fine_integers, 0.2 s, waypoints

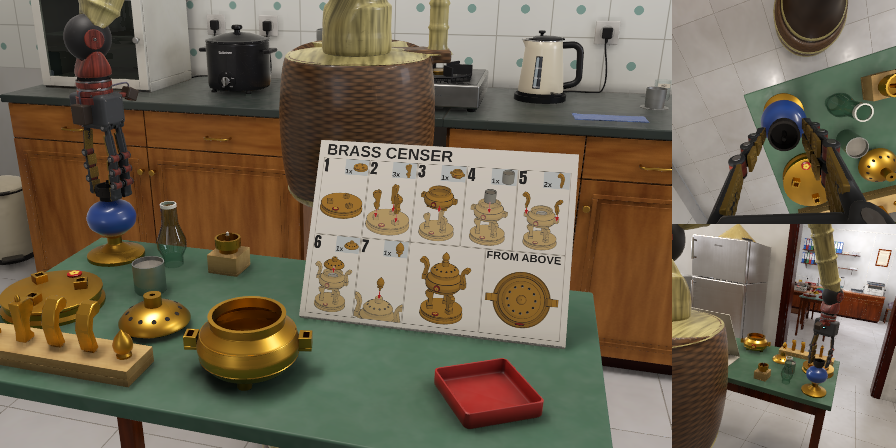R 427 -470 148, 0 1 -100, 46 89 1, 58. Camera 1680 58 551, -93 -6 -35, -7 100 0
42672,-47027,14804,-7356,-30518,-91,5799

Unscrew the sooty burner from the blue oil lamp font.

42607,-47027,14851,-14611,-27719,-2,5801
